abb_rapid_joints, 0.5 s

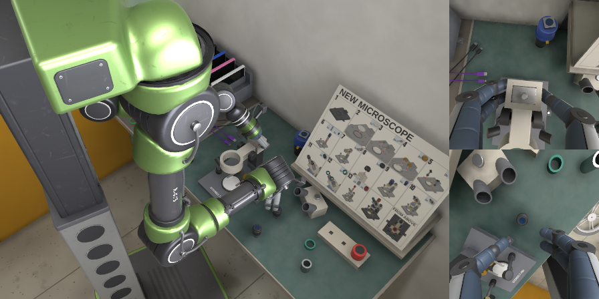R joints -13 -13 97 29 -54 130, 404 -100 836, 0 0 -100, -62 -79 0, 50, tips 0 -34 145, 12 33 146, -12 33 146. L joints -20 -15 105 25 -52 106, 447 86 889, 39 13 -91, 25 -97 -3, 42, tips 0 29 144, 12 -30 146, -12 -30 147. Torso joints 764. Base. Camera -59 -692 1991, 28 56 -78, 89 -45 0
T_ROB_R: MoveAbsJ [-13.4,-13.5,97.5,29.2,-54.3,130.4], vmax, fine, tool0;
T_ROB_R: g_MoveTo 50.0;
T_ROB_R: Set_thumb [0.0,-34.0,144.9];
T_ROB_R: Set_index [11.5,33.1,146.5];
T_ROB_R: Set_middle [-11.5,33.1,146.3];
T_ROB_L: MoveAbsJ [-19.9,-15.5,105.1,25.2,-52.2,106.5], vmax, fine, tool0;
T_ROB_L: g_MoveTo 41.8;
T_ROB_L: Set_thumb [0.0,29.2,144.1];
T_ROB_L: Set_index [11.5,-29.6,146.0];
T_ROB_L: Set_middle [-11.5,-29.6,146.5];
Set_torso [764.4];
Set_base [0.0,0.0,0.0];

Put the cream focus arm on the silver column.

T_ROB_R: MoveAbsJ [-23.3,-25.0,107.7,31.6,-49.1,126.6], vmax, fine, tool0;
T_ROB_R: g_MoveTo 50.4;
T_ROB_R: Set_thumb [0.0,-34.2,144.9];
T_ROB_R: Set_index [11.5,33.4,146.5];
T_ROB_R: Set_middle [-11.5,33.4,146.3];
T_ROB_L: MoveAbsJ [-20.5,-15.3,105.8,24.5,-52.7,107.6], vmax, fine, tool0;
T_ROB_L: g_MoveTo 47.3;
T_ROB_L: Set_thumb [0.0,32.5,144.4];
T_ROB_L: Set_index [11.5,-32.7,146.4];
T_ROB_L: Set_middle [-11.5,-33.2,146.8];
